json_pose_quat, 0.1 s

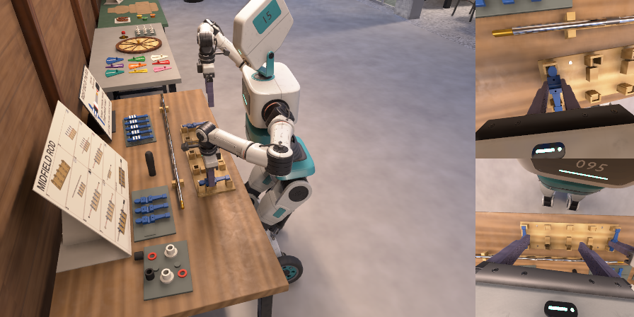R 303 -36 265, 0 0 -100, 0 100 0, 128. L 340 291 54, -1 -15 -99, 12 -98 15, 31. Base. Camera 382 1447 994, -11 -80 -59, -99 15 -2
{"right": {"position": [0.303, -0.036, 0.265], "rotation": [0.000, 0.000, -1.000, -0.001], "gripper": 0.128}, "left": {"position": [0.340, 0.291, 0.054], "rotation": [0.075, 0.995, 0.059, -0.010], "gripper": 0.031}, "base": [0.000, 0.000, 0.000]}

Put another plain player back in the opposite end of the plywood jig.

{"left": {"position": [0.339, 0.293, 0.052], "rotation": [0.071, 0.996, 0.060, 0.001], "gripper": 0.001}}
